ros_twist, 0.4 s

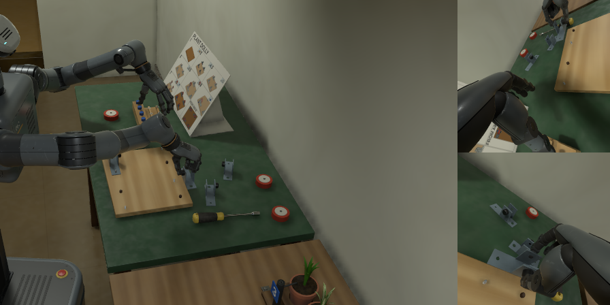R 641 23 905, 1 2 -100, 99 13 1, 21, tips 17 19 123, 25 69 124, 6 45 63, -14 43 56. L 493 371 940, 1 1 -100, -87 50 0, 96, tips 17 13 122, 29 -106 123, 6 -107 125, -18 -107 121. Base. Camera 644 -1416 2022, 7 81 -58, 100 -2 9

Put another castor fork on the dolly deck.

right_twist: {linear: {x: 0.002, y: 0.003, z: -0.025}, angular: {x: -0.01, y: -0.01, z: -0.15}}
right_gripper: {position: 0.006}
right_thumb: {thumb_x: 0.000, thumb_y: 0.000, thumb_z: 0.000}
right_index: {index_x: 0.000, index_y: 0.000, index_z: 0.000}
right_middle: {middle_x: 0.000, middle_y: 0.000, middle_z: 0.000}
right_ring: {ring_x: 0.000, ring_y: 0.000, ring_z: 0.000}
left_twist: {linear: {x: -0.001, y: 0.001, z: 0.000}, angular: {x: 0.00, y: 0.00, z: 0.00}}
left_gripper: {position: 0.096}
left_thumb: {thumb_x: 0.000, thumb_y: 0.000, thumb_z: 0.000}
left_index: {index_x: 0.000, index_y: 0.000, index_z: 0.000}
left_middle: {middle_x: 0.000, middle_y: 0.000, middle_z: 0.000}
left_ring: {ring_x: 0.000, ring_y: 0.000, ring_z: 0.000}
cmd_vel: {linear: {x: 0.000, y: 0.000}, angular: {z: 0.000}}
